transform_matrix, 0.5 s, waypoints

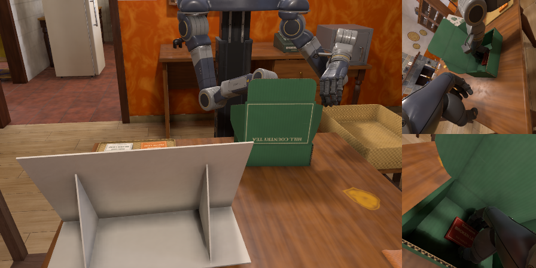R 541 6 783, 0 0 -100, 99 -10 0, 51, tips 15 14 124, 21 79 125, 4 79 125, -12 80 122, -28 90 109. L 456 235 911, 26 10 -96, -63 77 -9, 30, tips 15 -24 124, 21 -69 125, 4 -70 125, -13 -70 121, -27 -72 109. Base. Camera 1495 -330 1304, -90 10 -43, 11 99 0
right matrix: 0.100 0.995 -0.001 0.541 0.995 -0.100 0.002 0.006 0.002 -0.001 -1.000 0.783; gripper: 0.051; thumb: 0.015 0.014 0.124; index: 0.021 0.079 0.125; middle: 0.004 0.079 0.125; ring: -0.012 0.080 0.122; little: -0.028 0.090 0.109
left matrix: -0.736 -0.627 0.255 0.456 -0.625 0.774 0.100 0.235 -0.260 -0.086 -0.962 0.911; gripper: 0.030; thumb: 0.015 -0.024 0.124; index: 0.021 -0.069 0.125; middle: 0.004 -0.070 0.125; ring: -0.013 -0.070 0.121; little: -0.027 -0.072 0.109
base: 0.000 0.000 0.000

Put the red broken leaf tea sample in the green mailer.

right matrix: 0.100 0.995 0.002 0.541 0.995 -0.100 0.004 0.005 0.004 0.002 -1.000 0.780; gripper: 0.036; thumb: 0.016 0.032 0.121; index: 0.021 0.070 0.124; middle: 0.003 0.074 0.124; ring: -0.013 0.076 0.122
left matrix: -0.736 -0.627 0.255 0.456 -0.625 0.774 0.101 0.235 -0.261 -0.085 -0.962 0.911; index: 0.021 -0.070 0.125
